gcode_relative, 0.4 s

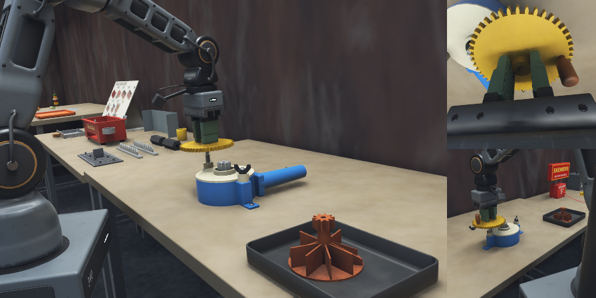R 415 218 125, 0 0 -100, -40 92 0, 24. Base. Camera 353 -709 279, 10 98 -20, 99 -12 -8

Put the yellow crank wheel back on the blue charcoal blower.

G91 G1 X-0.5 Y0.3 Z-15.1 A0.0 B0.0 C0.0 S0.4
